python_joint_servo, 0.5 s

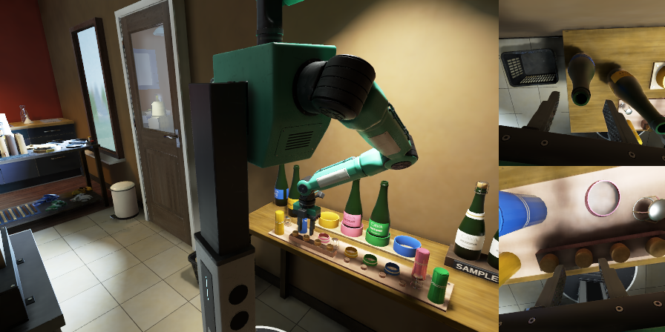R joints 61 -6 -125 86 58 -59 93, 322 114 69, 0 1 -100, 29 -96 -1, 46. L joints 84 76 -108 99 84 -67 29, 504 514 301, 0 0 -100, 7 -100 0, 62. Torso joints 864. Base. Camera -431 -683 700, 49 82 -30, 85 -52 -2
right.servo_j([1.057, -0.101, -2.189, 1.498, 1.011, -1.038, 1.627])
right.gripper.move(0.046)
left.servo_j([1.462, 1.328, -1.879, 1.732, 1.471, -1.170, 0.498])
left.gripper.move(0.062)
torso.move(0.864)
base.move(0.000, 0.000, 0.000)

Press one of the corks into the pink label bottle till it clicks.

right.servo_j([0.971, -0.083, -2.160, 1.413, 0.965, -1.032, 1.559])
right.gripper.move(0.006)
